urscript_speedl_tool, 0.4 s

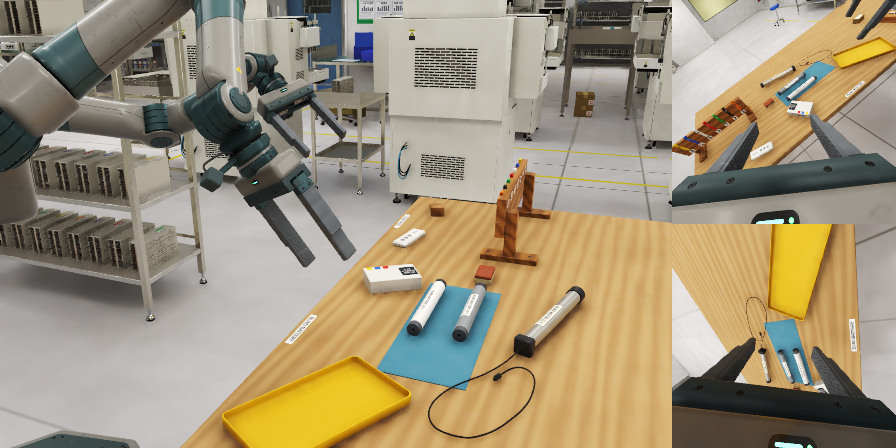R -24 365 864, 55 84 -5, -56 41 72, 104. L -35 299 1355, 62 57 -54, -76 25 -60, 96. Camera 569, -1 34 94, 100 2 0

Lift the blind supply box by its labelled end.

speedl(in_tool([-0.094, 0.099, 0.061, -0.16, -0.02, 0.70]), a=5) # right
rq_move(54) # right
speedl(in_tool([0.023, -0.017, 0.067, 0.07, -0.15, 0.22]), a=5) # left
rq_move(78) # left
